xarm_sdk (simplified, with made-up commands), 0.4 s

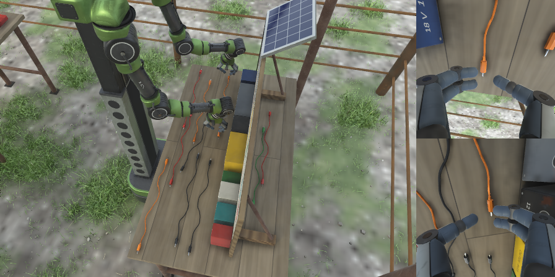R 408 -39 887, 11 4 -99, 99 -1 11, 24, tips 0 -21 129, 12 20 131, -12 20 131. L 403 422 887, 9 3 -100, -100 0 -9, 24, tips 0 21 129, 12 -20 130, -12 -20 130. Base. Camera 538 -1007 2248, -10 55 -83, 98 19 0
right.set_servo_cartesian([407.7, -38.7, 887.4, 173.5, -2.3, 89.8])
right.set_gripper_position(159)
right.move_thumb(0.0, -20.9, 129.4)
right.move_index(11.5, 19.8, 130.7)
right.move_middle(-11.5, 19.8, 130.7)
left.set_servo_cartesian([403.3, 422.4, 887.1, -174.9, 2.0, -89.9])
left.set_gripper_position(162)
left.move_thumb(0.0, 20.9, 129.4)
left.move_index(11.5, -20.3, 130.3)
left.move_middle(-11.5, -20.3, 130.3)
base.move(0.0, 0.0, 0.0)

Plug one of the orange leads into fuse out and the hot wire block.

right.set_servo_cartesian([426.3, -29.7, 842.5, 177.7, 0.1, 90.6])
right.set_gripper_position(162)
right.move_thumb(0.0, -21.1, 129.5)
right.move_index(11.5, 20.1, 130.8)
right.move_middle(-11.5, 20.1, 130.8)
left.set_servo_cartesian([413.4, 415.1, 841.6, -177.9, -0.2, -88.9])
left.move_thumb(0.0, 20.8, 129.4)
left.move_index(11.5, -20.4, 130.2)
left.move_middle(-11.5, -20.4, 130.2)
base.move(0.0, 0.1, 0.0)
